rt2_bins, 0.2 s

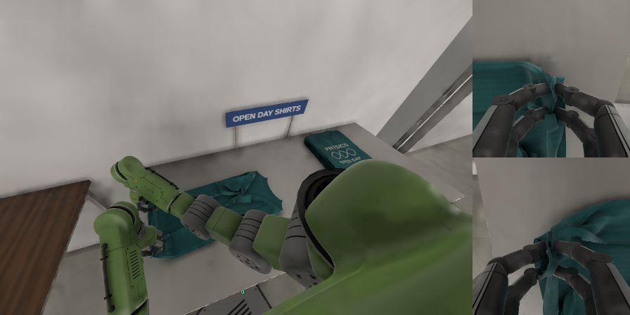R 592 74 881, 2 4 -100, -25 -97 -5, 2, tips 18 -10 144, 18 9 143, -18 7 143, -18 -8 143. L 418 116 881, 1 0 -100, 25 97 0, 1, tips 18 10 144, 18 -7 143, -18 -8 144, -18 9 143. Base. Head -34 46. Camera 100 -45 1545, 57 -40 -72, -57 -82 0

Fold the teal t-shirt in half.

0 126 118 140 129 128 128 255 128 128 128 128 128 128 128 128 128 128 128 128 126 118 140 128 128 128 255 128 128 128 128 128 128 128 128 128 128 128 128 128 128 128 128 128
